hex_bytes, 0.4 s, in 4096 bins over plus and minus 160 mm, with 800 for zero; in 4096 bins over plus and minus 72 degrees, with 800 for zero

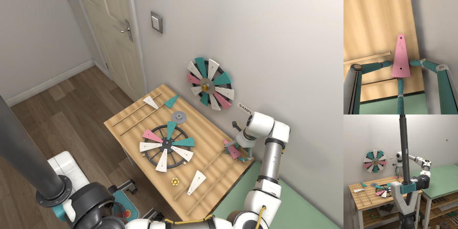R 332 854 340, 0 100 0, 100 0 1, 58, tips 0 -35 199, 31 17 200, -31 18 200. Camera 867, 0 83 56, 100 -1 0

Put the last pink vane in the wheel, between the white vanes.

806807812800800800AD780081E7FF7E67FE7FF8147FD7FA
